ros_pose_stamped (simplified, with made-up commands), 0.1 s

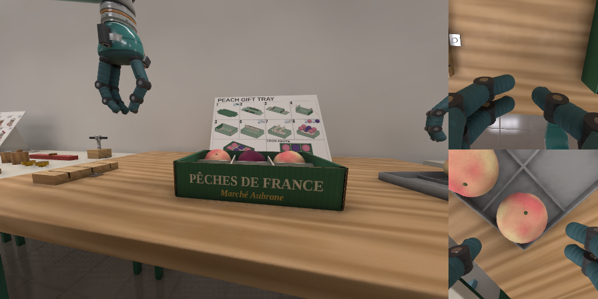R 588 -420 110, 6 -2 -100, 48 88 1, 80, tips 0 -49 146, 12 48 147, -12 48 147. L 453 293 171, 1 0 -100, 1 -100 0, 15, tips 0 17 146, 12 -16 147, -12 -15 147. Base. Camera 179 20 116, 97 21 -12, 21 -98 0
right_pose: {position: {x: 0.5879, y: -0.4195, z: 0.1098}, orientation: {x: 0.249, y: 0.968, z: -0.002, w: 0.031}}
right_gripper: {position: 0.0796}
right_thumb: {thumb_x: 0.0000, thumb_y: -0.0490, thumb_z: 0.1455}
right_index: {index_x: 0.0115, index_y: 0.0476, index_z: 0.1468}
right_middle: {middle_x: -0.0115, middle_y: 0.0478, middle_z: 0.1468}
left_pose: {position: {x: 0.4531, y: 0.2929, z: 0.1711}, orientation: {x: 1.000, y: 0.003, z: 0.003, w: 0.001}}
left_gripper: {position: 0.0154}
left_thumb: {thumb_x: 0.0000, thumb_y: 0.0168, thumb_z: 0.1455}
left_index: {index_x: 0.0115, index_y: -0.0160, index_z: 0.1468}
left_middle: {middle_x: -0.0115, middle_y: -0.0154, middle_z: 0.1467}
base: {forward: 0.0000, left: 0.0000, turn_left: 0.000}

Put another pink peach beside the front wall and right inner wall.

right_pose: {position: {x: 0.5850, y: -0.4201, z: 0.0898}, orientation: {x: 0.249, y: 0.968, z: -0.002, w: 0.031}}
right_gripper: {position: 0.0801}
right_index: {index_x: 0.0115, index_y: 0.0482, index_z: 0.1468}
right_middle: {middle_x: -0.0115, middle_y: 0.0479, middle_z: 0.1468}
left_pose: {position: {x: 0.4531, y: 0.2930, z: 0.1710}, orientation: {x: 1.000, y: 0.003, z: 0.003, w: 0.001}}
left_gripper: {position: 0.0155}
left_thumb: {thumb_x: 0.0000, thumb_y: 0.0171, thumb_z: 0.1456}
left_index: {index_x: 0.0115, index_y: -0.0162, index_z: 0.1469}
left_middle: {middle_x: -0.0115, middle_y: -0.0157, middle_z: 0.1468}
base: {forward: -0.0001, left: 0.0000, turn_left: 0.000}
